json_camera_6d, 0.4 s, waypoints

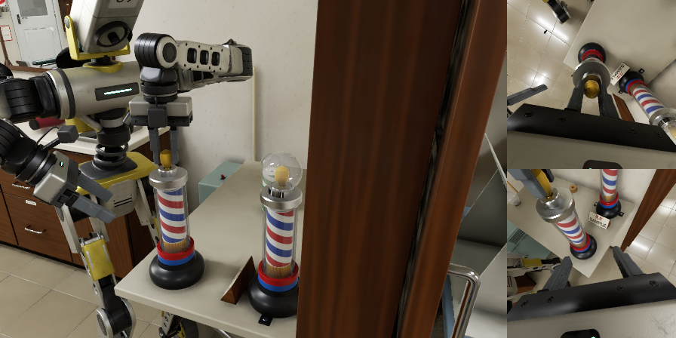R -277 67 720, 66 54 53, 37 38 -85, 76. L -178 -24 783, -1 91 41, 100 1 -1, 25. Base. Camera 1399, 0 -91 -42
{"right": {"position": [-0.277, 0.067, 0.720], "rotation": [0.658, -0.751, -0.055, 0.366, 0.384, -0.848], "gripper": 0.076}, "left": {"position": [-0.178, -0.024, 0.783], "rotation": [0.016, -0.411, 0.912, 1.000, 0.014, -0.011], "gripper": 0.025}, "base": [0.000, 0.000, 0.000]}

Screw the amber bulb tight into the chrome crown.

{"right": {"position": [-0.277, 0.067, 0.720], "rotation": [0.658, -0.751, -0.055, 0.366, 0.384, -0.848], "gripper": 0.076}, "left": {"position": [-0.178, -0.025, 0.785], "rotation": [0.226, -0.402, 0.887, 0.974, 0.099, -0.203], "gripper": 0.020}, "base": [0.000, 0.000, 0.000]}
